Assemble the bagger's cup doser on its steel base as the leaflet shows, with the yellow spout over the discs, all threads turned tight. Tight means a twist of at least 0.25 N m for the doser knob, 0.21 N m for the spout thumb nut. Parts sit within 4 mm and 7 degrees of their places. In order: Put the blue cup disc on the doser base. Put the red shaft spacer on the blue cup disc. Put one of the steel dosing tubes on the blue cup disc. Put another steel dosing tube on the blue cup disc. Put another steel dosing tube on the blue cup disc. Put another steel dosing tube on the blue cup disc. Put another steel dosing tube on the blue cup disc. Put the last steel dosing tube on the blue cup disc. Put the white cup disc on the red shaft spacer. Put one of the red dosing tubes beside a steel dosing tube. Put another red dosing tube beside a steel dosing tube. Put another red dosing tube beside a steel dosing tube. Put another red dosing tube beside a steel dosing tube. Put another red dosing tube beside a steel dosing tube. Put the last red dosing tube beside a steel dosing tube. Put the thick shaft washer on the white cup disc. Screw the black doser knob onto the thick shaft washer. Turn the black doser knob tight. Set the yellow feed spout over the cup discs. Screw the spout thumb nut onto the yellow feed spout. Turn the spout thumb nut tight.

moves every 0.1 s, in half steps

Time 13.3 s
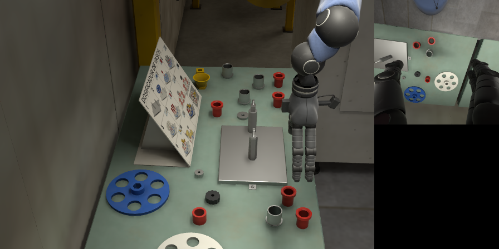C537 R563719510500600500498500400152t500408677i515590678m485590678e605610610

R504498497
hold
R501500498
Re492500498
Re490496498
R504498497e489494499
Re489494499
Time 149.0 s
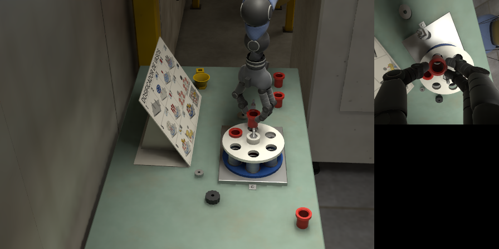C537 R545758607499600501580501441034t500472676i515529678m485528678e589630696

R503506499e503510504
R501502498
hold
hold
hold
R503498499
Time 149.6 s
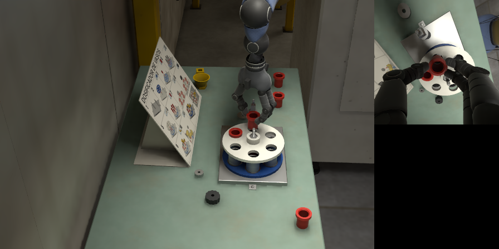C537 R545759607500600500581500441034t500472676i515529678m485528678e589631696

R502500501498500499500
R502502501
R503504499
R504506497
R502506496
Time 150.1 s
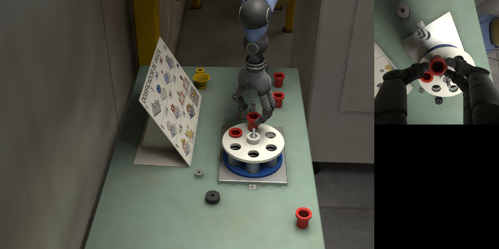C537 R545761607500600499581499441034t500472676i515529678m485528678e590633697

R501506498
R501508498
R501508498
R504506497
R504506497
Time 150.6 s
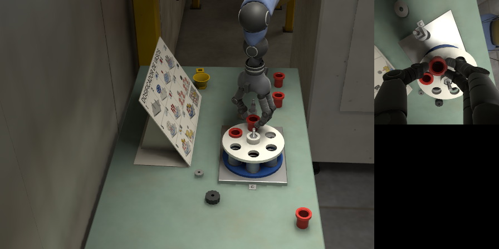C537 R545763607500600499581499441034t500472676i515529678m485528678e589634697

R501508498
R501508498
R501506498
R501506498
R503506499
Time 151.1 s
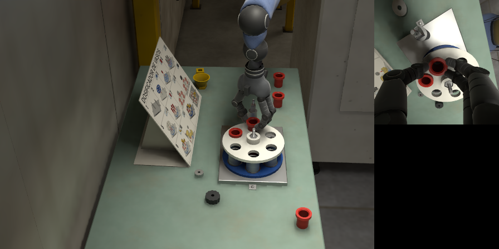C537 R545766607500600499581499441034t500472676i515529678m485528678e589636696

R503508499
R501508498
R501506498
R501504498
hold
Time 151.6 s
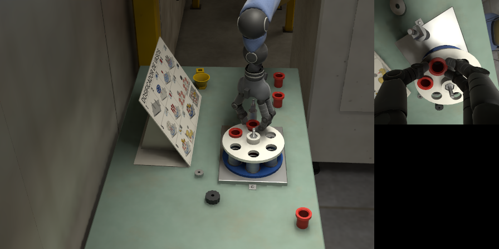C537 R545769607500600499581499441034t500472676i515529678m485528678e589638696

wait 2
Rt500510497i500492498m500491498
R504498497500502500500t500501500i500499500m500499500
Rt500498500i500501500m500501500
R501496498500502500500t500498500i500503500m500503500
Rt500497500i500504500m500504500
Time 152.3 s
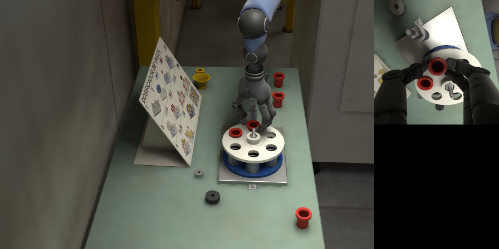C537 R545769607500600499580499440039t500469676i515531678m485530678e589638696

R501492498t500495500i500505500m500505500
R503480499
R504464506500498500500i500502500
R504458535t500498500e535472530
R507460565502500501500e553472543
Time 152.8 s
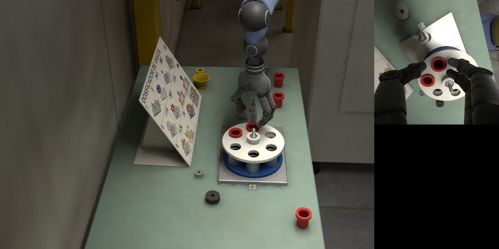C537 R545763611500600499580499440049t500464676i515535678m485535678e593634700

R514472584502502501500e570484557
R521484592500502500500e578496559
R532494592500504500500e585502560
R545500587e590508558
R555504581503502499500e591512556
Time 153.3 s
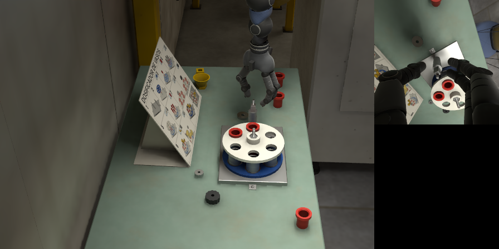C537 R552759636499600499579500438049t500463676i515535678m485535678e615632715

R561510577503504499500e593516552
R562514575e596516550
R562518575501504498500e595520542
R559522576501504498500e595522538
R553528576502504501500e589524531
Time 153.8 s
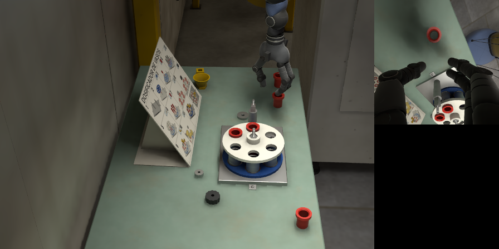C537 R568764658500600499577499436049t500463676i515535678m485535678e640637727

R544532567502504501500e578520526
R534534554
R520532534502502501500
R510526516
R505518504
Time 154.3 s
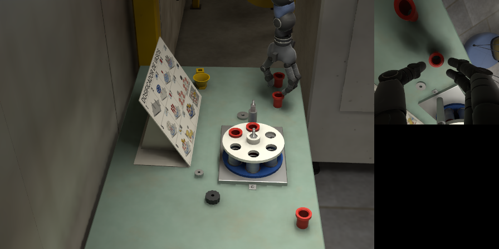C537 R576774671500600500575500434049t500463676i515535678m485535678e653641731

R503512499
R501506498
R501502498
hold
hold
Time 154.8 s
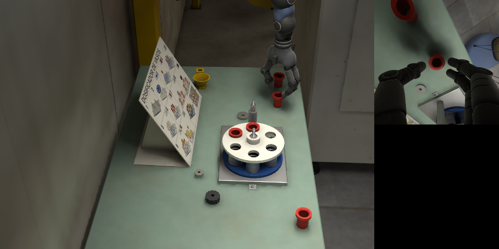C537 R576776671500600500575500434049t500463676i515535678m485535678e653642731

hold
R501508498t500498500i500501500m500502500e501516498
R501520498501500498500
R503524499
R501518498i500501500
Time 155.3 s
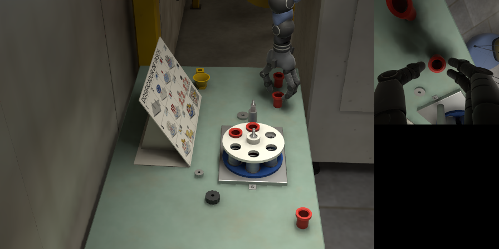C537 R576781671501600500575500434052t500462676i515536678m485537678e652645731

R503516499
R501508498
R502502496
hold
R504498497
hold
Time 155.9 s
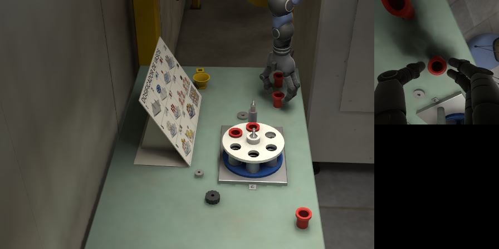C537 R576783671500600500575500434053t500462676i515537678m485537678e651646731

hold
hold
Rt500508500i500492500m500491500
Rt500502500i500498500m500498500
Rt500510498i500492498m500491498
Rt500504500i500495500m500494500
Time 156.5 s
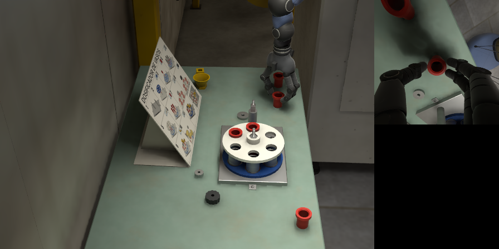C537 R576783671500600500575500434040t500468676i515531677m485531678e651646731

Rm500495500
Ri500500501m500499500
Rt500512497i500493498m500493498
R501498498t500522492i500485495m500485495
R500488496t500525490i500482494m500481494
R499472488t500525491i500480494m500479494
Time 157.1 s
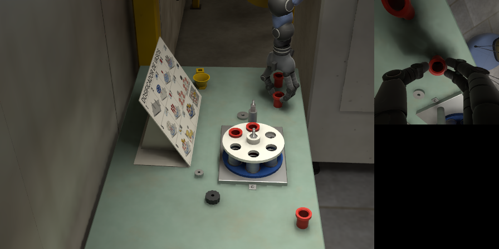C537 R576782671500600500575500434035t500472675i515529678m485529678e651645731

R492456470t500523492
R483446446500502500500
R475442426i500481494m500480494e444476483
R472446418500502500500t500522492i500482494m500481494e433470477
R470448413500502500500m500482494
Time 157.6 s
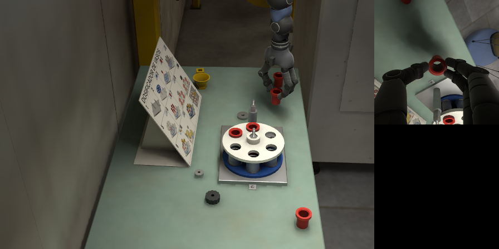C537 R571769657500600500574500433034t500471676i515528678m485528678e640639727

R471448411500502500500t500521493i500483495
R471450411500502500500i500484495m500483495
R469452410e418474457
R467454411501502498500e416472454
R462456411e419474451
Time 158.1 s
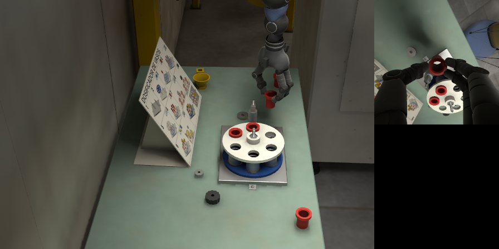C537 R562756633500600501573501431034t500471676i515528678m485528678e617632716

R460460411498502499500t500520493e425476449
R458462412498502499500e427480448
R455464413499504502500m500484495e429482444
R452470413e425462429
R445472415500502500500e425448420
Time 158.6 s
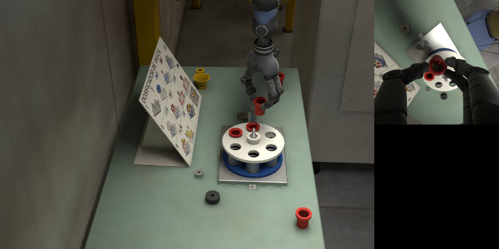C537 R549747609500600501571501429034t500471676i515528678m485528678e594623699

R441478415e431468426
R440492416500502500500e434496429
R438506420499502502500e437508431
R446524432499502502500e447518440
R459544450499502502500
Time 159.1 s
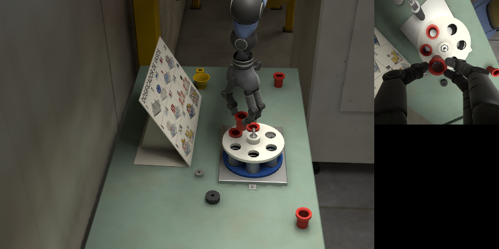C537 R532747588500600501570500428034t500471676i515528678m485528678e575620678

R475550468
R489542486
R500530496
R503518499
R504510497
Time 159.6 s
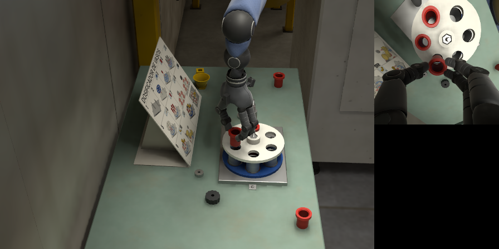C537 R529758584500600501569500428034t500471676i515528678m485528678e570628673

R504504497
R501502498
hold
hold
hold
hold
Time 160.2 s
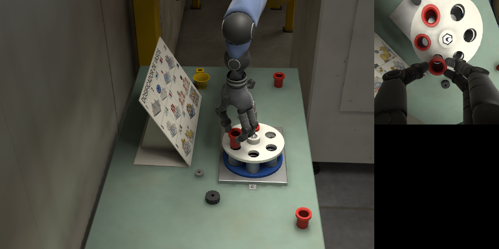C537 R529759584500600500569501428034t500471676i515528678m485528678e570629673

hold
R504498497
R504500500497500501500
R504502500
R503506499
R502508496
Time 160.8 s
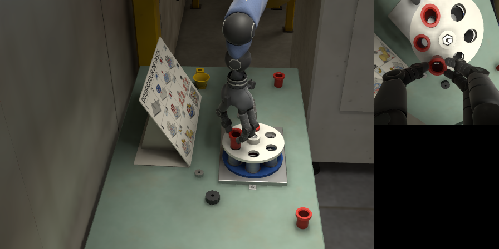C537 R529760584499600499569500428034t500471676i515528678m485528678e571630674

R502508496
R502508496
R504510497
R501498498
R503496499m500483494
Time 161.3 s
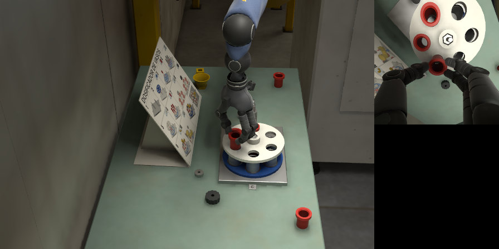C537 R529761584499600499569500428034t500471676i515528677m485528678e571630674

hold
hold
hold
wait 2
R503496499
R503492499
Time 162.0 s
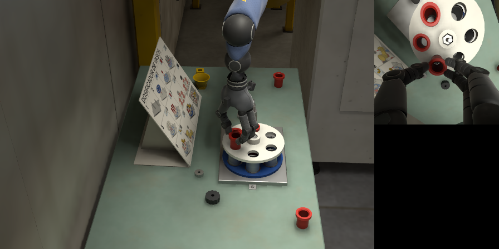C537 R529761584499600499569500428034t500471676i515528677m485528678e571630674

hold
R504496497498500499500
R503500499
R501504498
R502508496
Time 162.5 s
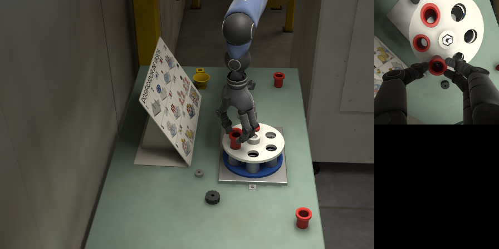C537 R529761584500600498569499428034t500471676i515528677m485528678e571631675

R502508496
R501506498
R503506499
R503508499
R501508498
